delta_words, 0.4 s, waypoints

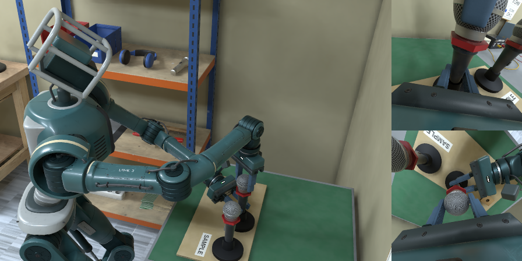R 185 835 1060, 0 100 1, -52 -1 86, 54. L 189 940 1057, 66 24 -72, -74 0 -67, 28. Base. Camera 1016, 2 52 85, 100 -3 0

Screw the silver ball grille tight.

R down 1 cw 40 close 5 L right 1 tipaway 0 close 12 B500500500
